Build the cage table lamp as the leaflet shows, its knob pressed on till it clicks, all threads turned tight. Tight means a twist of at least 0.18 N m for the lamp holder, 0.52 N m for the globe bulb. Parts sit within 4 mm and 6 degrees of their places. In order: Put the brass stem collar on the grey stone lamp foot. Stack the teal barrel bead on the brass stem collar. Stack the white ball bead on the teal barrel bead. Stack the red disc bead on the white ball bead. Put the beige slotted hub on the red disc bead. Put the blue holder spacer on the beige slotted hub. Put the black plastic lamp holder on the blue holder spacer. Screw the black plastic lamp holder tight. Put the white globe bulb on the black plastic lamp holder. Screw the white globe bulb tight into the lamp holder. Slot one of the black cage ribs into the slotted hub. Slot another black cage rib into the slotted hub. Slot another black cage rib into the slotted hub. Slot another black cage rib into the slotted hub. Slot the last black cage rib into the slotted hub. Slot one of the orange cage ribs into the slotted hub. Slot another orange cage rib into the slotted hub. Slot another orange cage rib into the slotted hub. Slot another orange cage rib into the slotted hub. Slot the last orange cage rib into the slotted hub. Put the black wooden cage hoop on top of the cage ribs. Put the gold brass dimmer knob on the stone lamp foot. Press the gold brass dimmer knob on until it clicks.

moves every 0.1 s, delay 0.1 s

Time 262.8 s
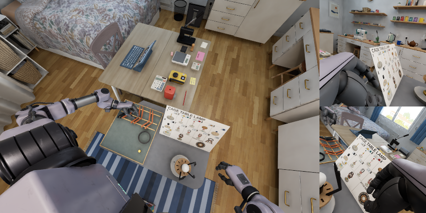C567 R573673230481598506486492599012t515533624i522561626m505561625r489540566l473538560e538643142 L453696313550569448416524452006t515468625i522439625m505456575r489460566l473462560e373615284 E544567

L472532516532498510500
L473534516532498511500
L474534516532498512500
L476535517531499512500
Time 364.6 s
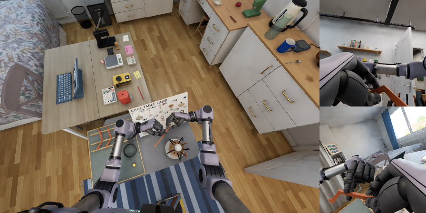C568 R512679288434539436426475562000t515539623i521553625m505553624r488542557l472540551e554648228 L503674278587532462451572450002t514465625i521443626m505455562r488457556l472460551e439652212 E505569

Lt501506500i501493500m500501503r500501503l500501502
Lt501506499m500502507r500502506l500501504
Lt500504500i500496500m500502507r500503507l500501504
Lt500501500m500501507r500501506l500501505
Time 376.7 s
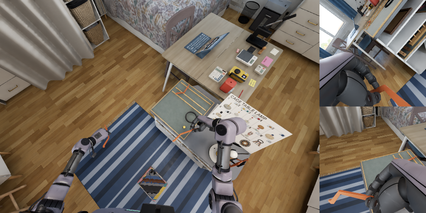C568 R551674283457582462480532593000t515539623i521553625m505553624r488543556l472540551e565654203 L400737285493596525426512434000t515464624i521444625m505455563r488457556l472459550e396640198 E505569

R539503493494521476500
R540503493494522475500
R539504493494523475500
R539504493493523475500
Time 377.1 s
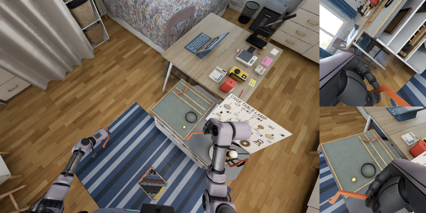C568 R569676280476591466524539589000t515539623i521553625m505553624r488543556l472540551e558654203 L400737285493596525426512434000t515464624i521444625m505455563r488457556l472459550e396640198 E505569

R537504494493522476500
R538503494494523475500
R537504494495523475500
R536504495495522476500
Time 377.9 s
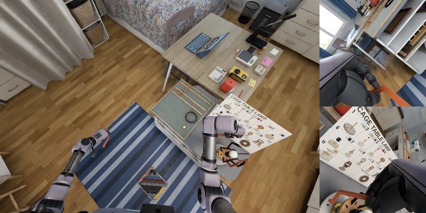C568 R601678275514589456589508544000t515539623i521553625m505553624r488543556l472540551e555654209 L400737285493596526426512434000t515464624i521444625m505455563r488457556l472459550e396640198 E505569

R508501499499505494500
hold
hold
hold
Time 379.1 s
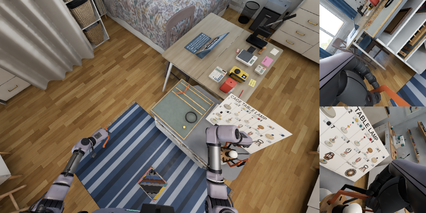C568 R609680263521587456592498540000t515539623i521553625m505553624r488543556l472540551e561654196 L400737285493596525426512434000t515464624i521444625m505455563r488457556l472459550e396640198 E505569

R500505500
hold
hold
hold
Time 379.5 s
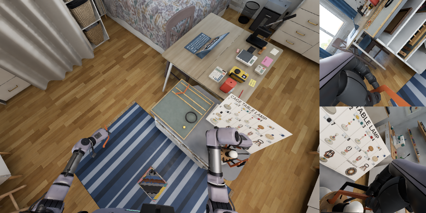C568 R610682261521587456592498540000t515539623i521553625m505553624r488543556l472540551e561654194 L400737285493596525426512434000t515464624i521444625m505455563r488457556l472459550e396640198 E505569

R500500500
R501500500
R502501500
R501503500
R500505500
R500505500
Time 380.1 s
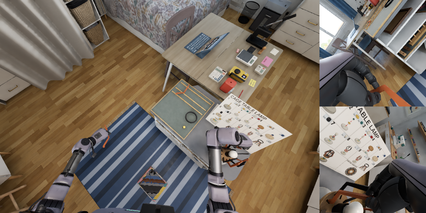C568 R610682261521587456592498540000t515539623i521553625m505553624r488543556l472540551e562654194 L400737285493596525426512434000t515464624i521444625m505455563r488457556l472459550e396640198 E505569

R500504500
R500504500
R500505500
R500506500
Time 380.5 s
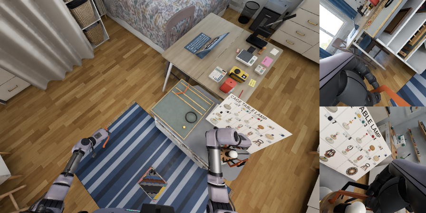C568 R610684261521587456592498540000t515539623i521553625m505553624r488543556l472540551e561654194 L400737285493596525426512434000t515464624i521444625m505455563r488457556l472459550e396640198 E505569

R500506499t502523490i499483492m500490495
R500504499
hold
hold
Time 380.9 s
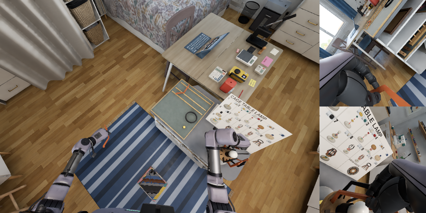C568 R610686261521587456592498540000t515539623i521553625m505553624r488543556l472540551e561654194 L400737285493596525426512434000t515464624i521444625m505455563r488457556l472459550e396640198 E505569

Rt503521491i499485493m500491495 L509495504500503498500
R500500500t501510497i499493497m500496498 L520490507500506495500
Rt500499500i500501500m500501500 L531486512500509492500
R500501500 L538484514500511490500t502488496i499510496
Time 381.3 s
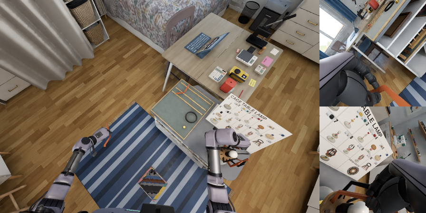C568 R610686261521587456592498540000t515539624i521553625m505553625r488543556l472540551e561654194 L404735287498597526424515437000t515464624i521444625m505455563r488457556l472459550e397640199 E505569

Ri500501500m500501500 L542481516501512489500
Rt500500499m500501500 L543480516502513489500
Rt500499500i500502500m500502500 L543480516502514489500
R500500501t500497500i500504500m500504500 L545480516502514489500
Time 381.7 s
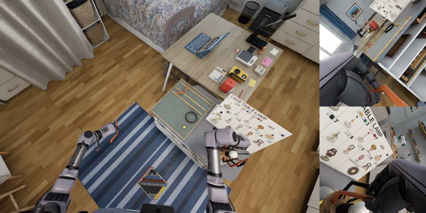C568 R610687261521587456592498540003t515537624i521555625m505555625r488543556l472540551e561654194 L422727293516595526417528451000t514463623i521444625m505455563r488457556l472459550e400643204 E505569

R499498504t500497500m500504500 L546479517502514490500
R497495508t500498500i500502500m500504500 L545480516503513490500
R496490512t500501500m500501500 L544480517504513490500
R495484515t500499500i500503500m500502500r500498504l500499503 L543480516504513491500
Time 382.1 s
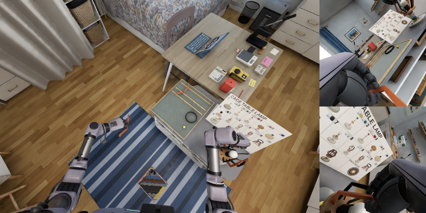C568 R610686263521587456592498540010t514534623i521559625m505559625r488543556l472540551e560654196 L443718300536590524414542470000t514463623i521444625m505455563r488457556l472459550e408647213 E505569

R494478517501498501500r500499505l500499504 L544480517504513491500
R491475518503494503500t500498501m500502501r500499505l500499504 L544480516505513491500
R487477519507486507500r500499506l500499504 L544480516506513492500
R483479521511478511500l500499504 L545480516506513492500
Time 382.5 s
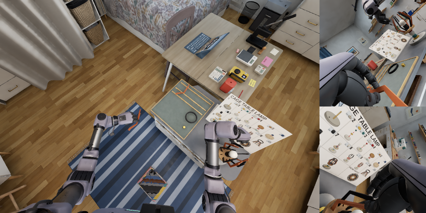C568 R607677270521588458590499543013t514533624i522561625m505561625r488542560l472539555e558654203 L462709307552583522417555490000t514463623i521444625m505455563r488457556l472459550e418650223 E505569

R482483521513473513500r500499504l500499503 L545480515506513492500
R480487521514471513500l500499502 L546480515507513492500
R478490521513471513500 L545480515507512492500
R476492522512470513500 L545479515508512492500
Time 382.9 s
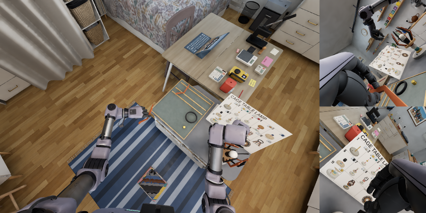C568 R599670280516597482568502573014t514532625i522562625m505562626r489540565l473538559e558654199 L483700313565574518424564512000t514463623i521444625m505455563r488457556l472459550e432651236 E505569

R475493523512469512500 L546478515509512493500
R475494523512469511500 L546479514509512493500
R473495523512468511500 L546479513510512493500
R473496524512468511500 L545478514511512494500
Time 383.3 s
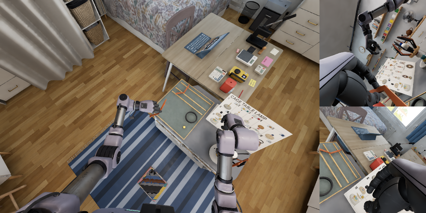C568 R588667291504600502530497595014t514532625i522562625m505562626r489540566l473538559e568653193 L503691319576564515436569533000t514463623i521444625m505455563r488457556l472459550e445646250 E505569

R473498524512468511500 L541480512511511495500
R474498524512469510500 L535483509510509496500
R473499523512469510500 L526487506508506497500
R473499524513469510500 L518491505505504498500
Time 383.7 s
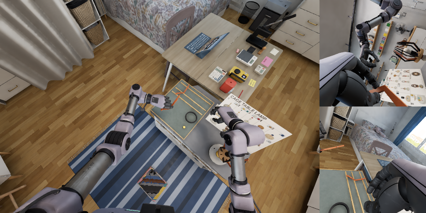C568 R576665302485598516485481597014t514532625i522562625m505562626r489540566l473538559e584649193 L521682324583555511448567554000t514463623i521444625m505455563r488457556l472459550e456636264 E505569

R473500524514469509500 L509495503503503499500
R473499525515470509500
R474499523515471509500 Lt504488496
R475500523517471508500
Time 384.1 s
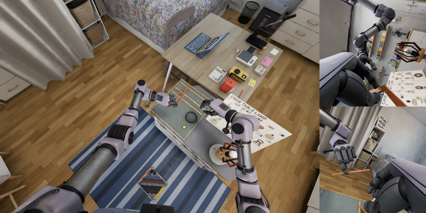C568 R563665312465590524448460575014t514532625i522562625m505562626r489540566l473538559e590647205 L526679325584552511452565559000t514463623i521444625m505455563r488457556l472459550e459632268 E505569

R475500524519472508500
R476499522519473508500
R477500520518475507500
R481500518517480505500
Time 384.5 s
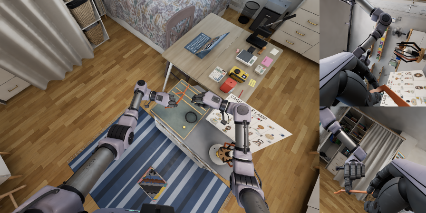C568 R551664322444579527430438535014t514532625i522562625m505562626r489540566l473538559e586645223 L526679325584553511452565559000t515463624i521444625m505455563r488457556l472459550e459632268 E505569

R485499513513485504500
R490499508509490503500
R495500504505494501500
hold
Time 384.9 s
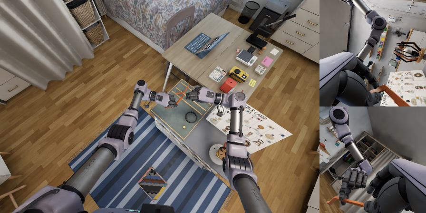C568 R544664328433569528429429505014t514532625i522562625m505562626r489540566l473538559e581642238 L526679325584553511452565559000t515463624i521444625m505455563r488457556l472459550e459632268 E505569

hold
hold
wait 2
R501501501
hold
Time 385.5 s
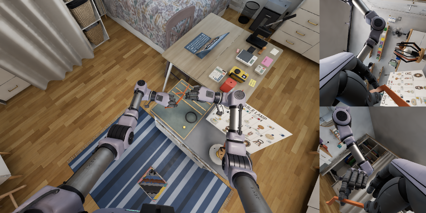C568 R544664328433569527429429502014t514532625i522562625m505562626r489540566l473538559e580642239 L526679325584553511452565559000t515463624i521444625m505455563r488457556l472459550e459632268 E505569

hold
hold
R495505502500500501500
R489510505501500502500
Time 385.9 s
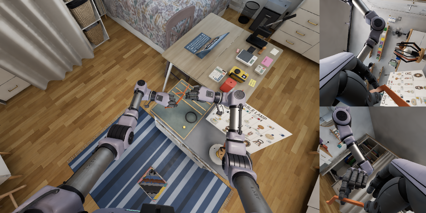C568 R544664329433569527429430502014t514532625i522562625m505562626r489540566l473538559e580641240 L526679325584553511452565559000t515463624i521444625m505455563r488457556l472459550e459632268 E505569

R486512506
R488512505
R490511504
R490510504
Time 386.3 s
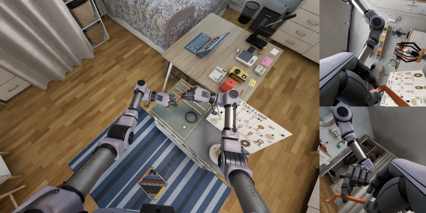C568 R539669331431567528430428502014t514532625i522562625m505562626r489540566l473538559e576642242 L526679325584553511452565559000t515463624i521444625m505455563r488457556l472459550e459632268 E505569

R492507504
R495505502t501503500i500498500m500498500
Rt501506500i500495500m500494500
hold
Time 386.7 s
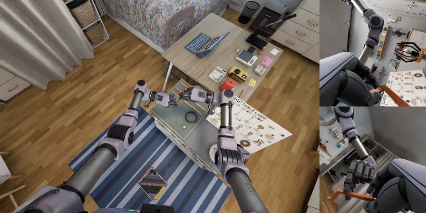C568 R536672332431567528430428502013t515533625i522561625m505561626r489540566l473538559e573641244 L526679325584553511452565559000t515463624i521444625m505455563r488457556l472459550e459632268 E505569

Rt500505500i499494500m500494500
Rt500505500i499494500m500494500
Rt500501500i499494500m500499500
Rt501507497i500497498m500497497
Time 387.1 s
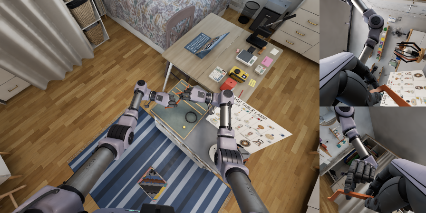C568 R536672332431567528430428502002t515538625i521555626m505555626r489540566l473538559e573641244 L526679325584553511452565559000t515463624i521444625m505455563r488457556l472459550e459632268 E505569

Rt502519492i499493496m500492495r500500498l500500498
Rt503528487i499489494m500488493r500500497
Rt504528487i499487494m500487494l500500497
Ri499486494m500487493r500500497
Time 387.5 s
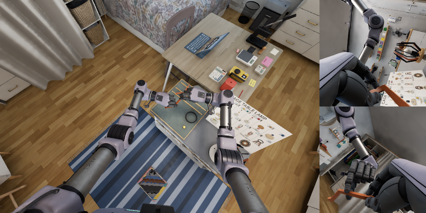C568 R536672332431567528430428502000t515540624i521554625m505554625r489540564l473538558e573641244 L526679325584553511452565559000t515463624i521444625m505455563r488457556l472459550e459632268 E505569

Rr500500497l500500498
Rl500500498
Rr500500497l500500498
hold
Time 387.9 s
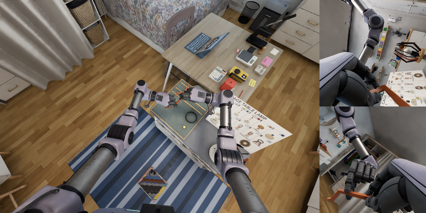C568 R536672332431567528430428502000t515540624i521554625m505554625r489540560l473538555e573641244 L526679325584553511452565559000t515463624i521444625m505455563r488457556l472459550e459632268 E505569

Rr500501497l500501498
hold
Lt502491497i499507497
Rr500501499l500501498 Lt501497499i500502499
Lt500501500i500499500
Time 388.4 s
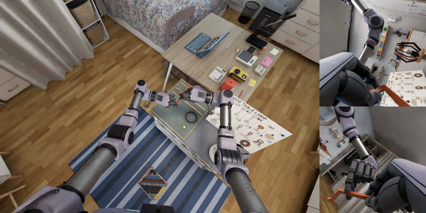C568 R536672332431567528430428502000t515540624i521554625m505554625r488541557l473539553e573641244 L526679325584553511452565559000t515463624i521444625m505455563r488457556l472459550e459632268 E505569

hold
Lt500501500
Lt500501500i500499500
Lt500503500i500497500
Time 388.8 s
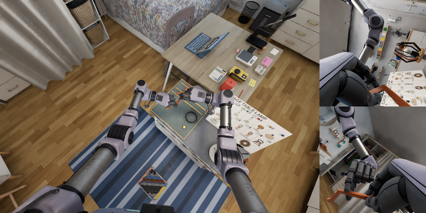C568 R536672332431567528430428502000t515540624i521554625m505554625r488542556l472539551e573641244 L526679325584553511452565559001t515465624i521442625m505455563r488457556l472459550e459632268 E505569

hold
hold
Lt500502500i500498500m500501505r500502504l500502504
Lm500502507r500501505l500501504
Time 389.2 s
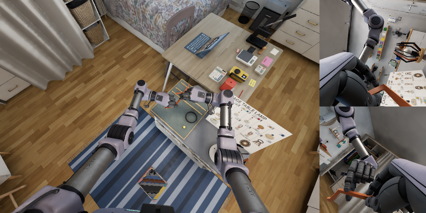C568 R536672332431567528430428502000t515540624i521554625m505554625r488542556l472539551e573641244 L526679325584553511452565559006t515468624i522439625m505456563r488457556l472460550e459632268 E505569

Lm500501509r500501505l500501504
Lt500501501m500500506r500501505l500501505
Lt500501501i500499501m500499504r500501505
L499499500r500501504l500501504
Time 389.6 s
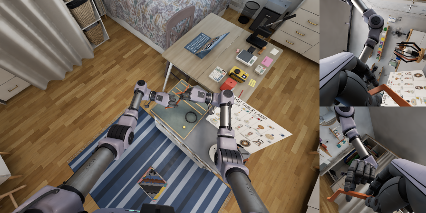C568 R536672332431567528430428502000t515540624i521554625m505554625r488542556l472539551e573641244 L526679325584553511452565559007t515469624i522438625m505457572r489459563l473462557e459632268 E505569

L494496499m500500502
L489494498m500500501
L486492498
R500500499 L486491498
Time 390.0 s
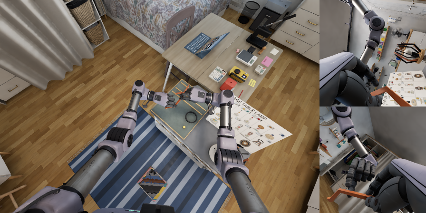C568 R536672332431567528430428502000t515540624i521554625m505554625r488542556l472539551e573641244 L522678325584553511452565559008t515470625i522437626m505457574r489460566l473462559e458634266 E505569

R506501491497505497500 L488492498
R512502480493510494500 L491495499
R518503468490515492500 L496497498
R523503461489519490500
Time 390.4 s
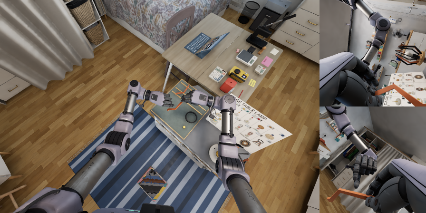C568 R539673326439573529427433514000t515540624i521554625m505554625r488542556l472539551e574645236 L518674324584553511452565559008t515470625i522437626m505457574r489460566l473462559e455638262 E505569

R524503457490521489500
R524502456491523489500 L500501500
R524502456492523488500
R525503455492523487500 L500500500
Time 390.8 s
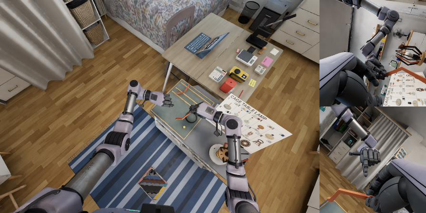C568 R551675308463587533427450547000t515540624i521554625m505554625r488542556l472539551e581650206 L518674324584553511452565559008t515470625i522437626m505457574r489460566l473462559e454638262 E505569

R525503456494523487500m500488494r500501499l500501500
R525503456495523487500
R525503456495523487500
R526504457496523486500
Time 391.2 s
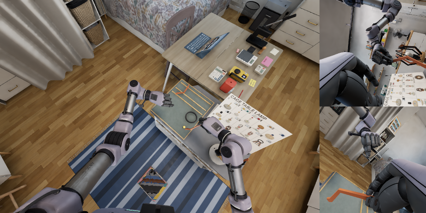C568 R563676288491594533440469574000t515540624i521554625m505554625r488543555l472540551e581647179 L518674324584553510452565559008t515470625i522437626m505457574r489460566l473462559e454638262 E505569

R526504457496522485500
R526505457496521484500
R527505456495522483500
R526505457495521483500
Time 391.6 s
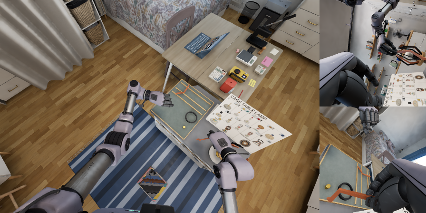C568 R575677269521594526463484591000t515540624i521554625m505554625r488543555l472540551e568641158 L518674324584553510452565559008t515470625i522437626m505457574r489460566l473462559e454638262 E505569

R523505461495518484500
R521506466495516484500
R516505474496512487500
R510504482497508491500
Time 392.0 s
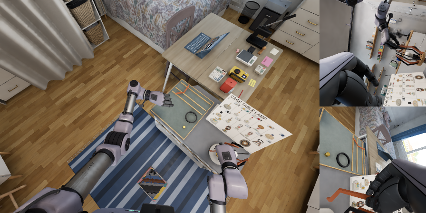C568 R586678253546588511485495599000t515540624i521554625m505554625r488543555l472540551e551634147 L518674324584553510452565559008t515470625i522437626m505457574r489460566l473462559e454638262 E505569

R506503490498504495500
hold
hold
hold
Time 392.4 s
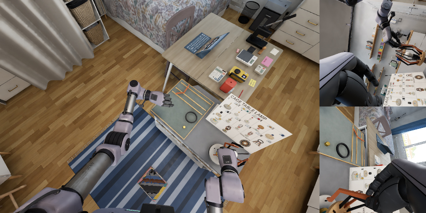C568 R588679249552585507490498599000t515540624i521554625m505554625r488543555l472540551e547632145 L518674324584553511452565559008t515470625i522437626m505457574r489460566l473462559e455638262 E505569

R508501500499500499500
R515501500
R521501500500499499500
R522502500500499499500
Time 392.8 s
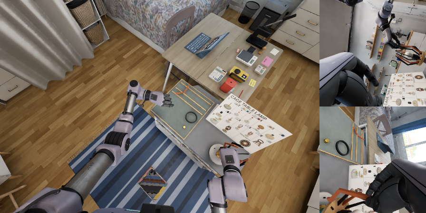C568 R592679249553585507490498599000t515540624i521554625m505554625r488543555l472540551e555631144 L518674324584553511452565559008t515470625i522437626m505457574r489460566l473462559e455638262 E505569

R522503500500499498500
R519504501
R512506500
R505507499
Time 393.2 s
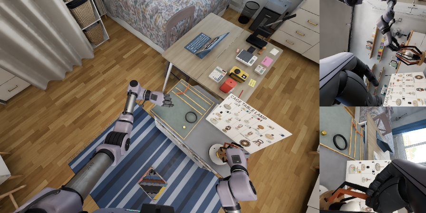C568 R601680250554584508488498599000t515540624i521554625m505554625r488543555l472540551e577626143 L518674324584553511452565559008t515470625i522437626m505457574r489460566l473462559e454638262 E505569

R500505499
R499502500
Ri499485493
hold
